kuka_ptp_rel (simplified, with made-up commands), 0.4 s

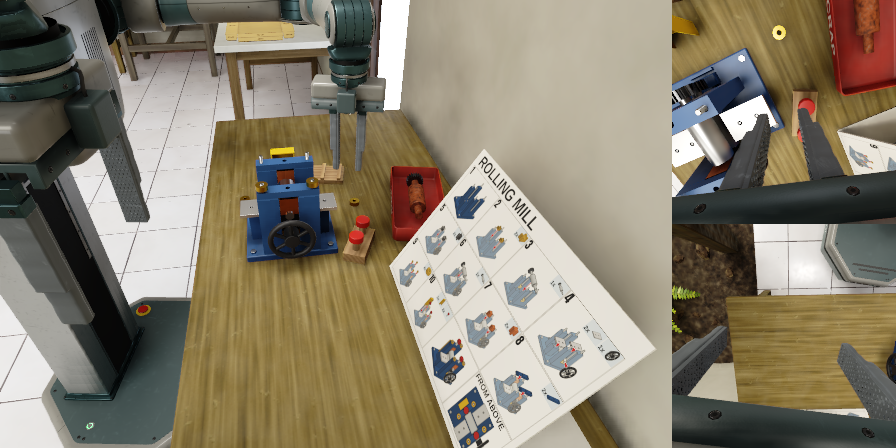R joints 12 110 7 125 -63 94 -146, 368 -477 1139, 0 0 -100, 0 100 0, 128. L joints 90 12 -85 90 90 -94 -19, 602 -24 978, 0 0 -100, 99 -12 0, 32. Torso joints 696. Base. Camera 593 -789 1424, -1 79 -62, 100 2 0

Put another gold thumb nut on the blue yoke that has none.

R: PTP_REL {A1 0.02, A2 0.09, A3 0.10, A4 -0.12, A5 0.14, A6 0.09, A7 -0.08}
L: PTP_REL {A1 -3.54, A2 4.85, A3 -0.65, A4 0.97, A5 -3.02, A6 1.96, A7 41.17}
SET_torso({t1 -1.3})
